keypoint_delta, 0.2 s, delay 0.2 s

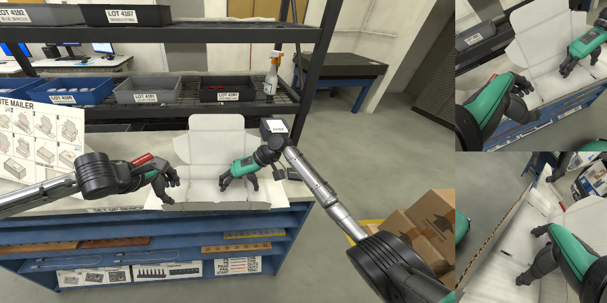R 45 494 407, -3 100 3, -100 -4 2, 96, tips 14 -14 122, 24 106 124, 6 106 125, -10 40 66, -22 39 60. L -151 402 318, 30 95 2, 3 1 -100, 46, tips 15 -17 124, 21 -77 125, 4 -77 125, -12 -78 122, -27 -90 109. Base. Head -8 36. Camera 709, 1 63 78, 100 -1 0

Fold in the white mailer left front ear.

R502518501501497496513504496t499506501i500499500m500475502r500500500l500500500 L472504502518493495514495504t500500500i500500500m500501500r500501500l500502501 B500500500
